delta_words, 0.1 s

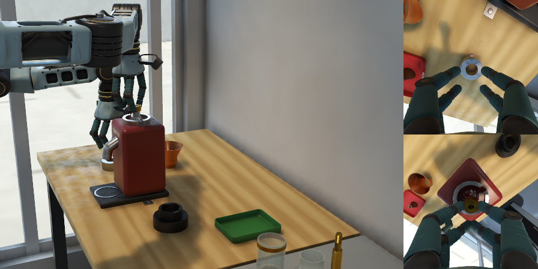R -182 399 1389, -1 100 0, -31 0 -95, 17, tips 19 -16 130, 19 17 130, -19 5 127, -19 -4 127. L -261 565 1555, 0 100 -1, -64 0 -77, 33, tips 19 25 131, 19 -24 131, -19 -24 131, -19 24 131. Base. Camera 642, 0 33 95, 100 -1 0

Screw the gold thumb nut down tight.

R right 7 away 9 cw 37 close 15t500525488i500464479m500475483r500525483 L right 0 tipaway 0 open 1t500500500i500500500m500500500r500501500 B500500500
